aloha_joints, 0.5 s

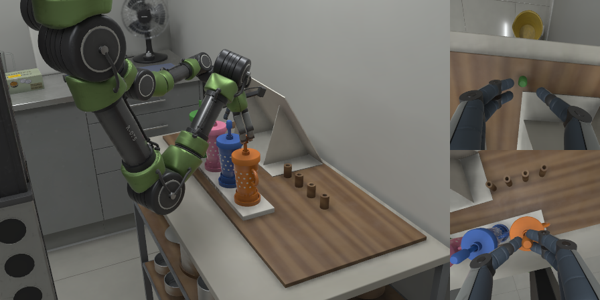R joints -23 14 121 27 -101 133, 507 0 1131, 21 -3 -98, -18 -98 0, 7, tips 0 -12 145, 12 11 146, -12 14 146. L joints 33 38 54 25 -59 140, 659 553 963, 0 0 -100, 100 0 0, 36, tips 0 27 146, 12 -26 146, -12 -26 146. Torso joints 744. Base. Camera -38 -1155 1698, 35 83 -43, 91 -40 -4
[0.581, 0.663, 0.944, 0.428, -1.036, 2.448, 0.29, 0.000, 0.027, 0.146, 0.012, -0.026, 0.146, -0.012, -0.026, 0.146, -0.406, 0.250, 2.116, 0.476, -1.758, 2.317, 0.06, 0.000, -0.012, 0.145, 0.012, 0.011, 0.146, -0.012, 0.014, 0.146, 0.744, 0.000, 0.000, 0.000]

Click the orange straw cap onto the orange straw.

[0.581, 0.665, 0.940, 0.428, -1.035, 2.447, 0.28, 0.000, 0.027, 0.146, 0.012, -0.027, 0.146, -0.012, -0.026, 0.146, -0.406, 0.243, 2.110, 0.475, -1.747, 2.312, 0.00, 0.000, -0.002, 0.141, 0.012, 0.003, 0.144, -0.012, 0.004, 0.142, 0.744, 0.000, 0.000, 0.000]
